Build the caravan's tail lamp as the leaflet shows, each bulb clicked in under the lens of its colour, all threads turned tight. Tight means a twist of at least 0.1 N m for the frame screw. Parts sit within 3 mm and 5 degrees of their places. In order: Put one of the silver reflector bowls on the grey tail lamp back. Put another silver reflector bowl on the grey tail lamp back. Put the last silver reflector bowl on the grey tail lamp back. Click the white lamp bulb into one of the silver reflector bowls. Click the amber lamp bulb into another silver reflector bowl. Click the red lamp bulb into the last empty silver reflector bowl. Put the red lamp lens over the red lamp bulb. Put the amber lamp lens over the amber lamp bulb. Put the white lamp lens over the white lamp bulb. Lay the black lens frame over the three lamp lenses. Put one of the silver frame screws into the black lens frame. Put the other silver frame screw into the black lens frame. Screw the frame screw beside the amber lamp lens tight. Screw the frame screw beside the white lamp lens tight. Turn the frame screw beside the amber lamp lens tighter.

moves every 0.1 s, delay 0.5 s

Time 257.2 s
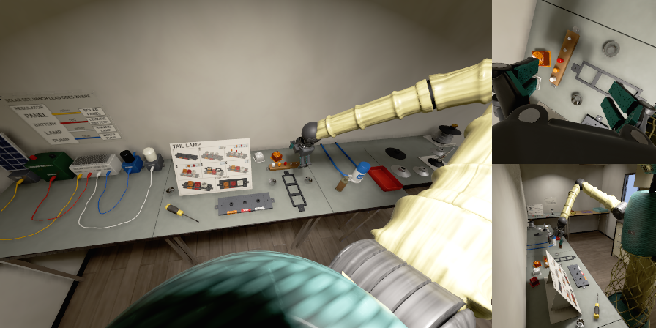C545 R572651412504593536532533411112e641519335 E478546

R518508496499486490500e503502498
R517507496499488490500e502502499
R515506497499489491500e502502499
R512505497499490492500e502501499
R511504497499491493500e501500499
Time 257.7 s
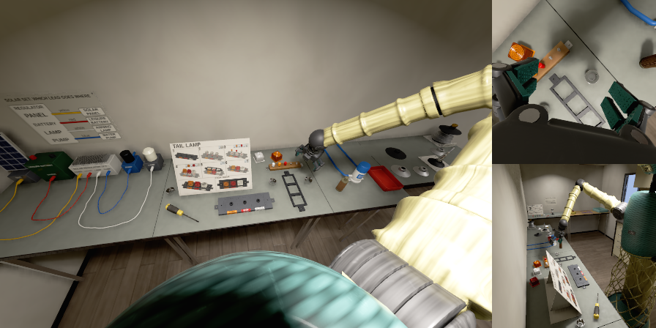C545 R586657410513591538567520429112e643520333 E478546

R509503498499492495500e501501499
R507503498499494496500e501501499
R505502498499496496500e502501499
R503501499499497497500
R501500499
